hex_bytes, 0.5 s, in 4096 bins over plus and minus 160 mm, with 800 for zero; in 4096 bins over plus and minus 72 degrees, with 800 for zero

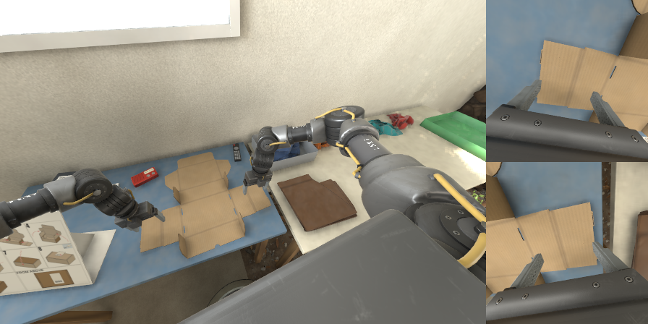R 57 655 426, -10 99 -4, 93 11 35, 95. L -380 655 261, 11 99 4, 93 -11 35, 95. Base. Camera 1520, 0 74 68, 100 0 0

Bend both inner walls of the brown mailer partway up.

7FB9669787E37FF7FE23780369197981D7FE80322F800800800
